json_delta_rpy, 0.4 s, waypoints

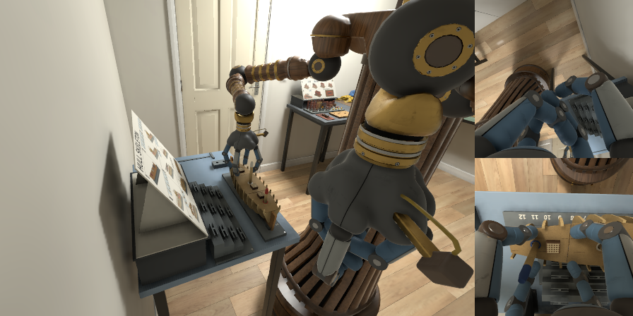R 442 -235 121, -1 0 -100, 69 73 -1, 80, tips 0 -50 179, 50 0 179, 0 50 179, -50 0 179. L 581 411 357, -1 0 -100, 94 35 -1, 4, tips 0 16 166, -25 0 113, -1 -7 177, 15 0 151. Base. Camera 812 545 645, -36 -80 -49, -92 39 4

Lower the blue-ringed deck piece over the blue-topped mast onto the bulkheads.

{"right": {"position": {"x": 3.9, "y": 9.2, "z": 60.0}, "rotation": {"roll": 0.0, "pitch": -0.2, "yaw": 0.0}, "thumb": {"thumb_x": 0.0, "thumb_y": -0.1, "thumb_z": 0.0}, "index": {"index_x": 0.1, "index_y": -0.1, "index_z": -0.1}, "middle": {"middle_x": 0.3, "middle_y": 0.6, "middle_z": -0.3}, "ring": {"ring_x": -0.4, "ring_y": 0.1, "ring_z": 0.1}}, "left": {"position": {"x": -0.2, "y": 0.0, "z": 0.5}, "rotation": {"roll": 0.0, "pitch": -0.1, "yaw": 0.6}, "grip": 0.03, "thumb": {"thumb_x": 0.0, "thumb_y": 1.0, "thumb_z": 2.0}, "index": {"index_x": -1.1, "index_y": -0.1, "index_z": 0.5}, "middle": {"middle_x": 0.1, "middle_y": -0.7, "middle_z": -0.7}, "ring": {"ring_x": 3.4, "ring_y": 0.0, "ring_z": -2.8}}, "base": {"forward": 0.0, "left": -0.1, "turn_left": -0.1}}
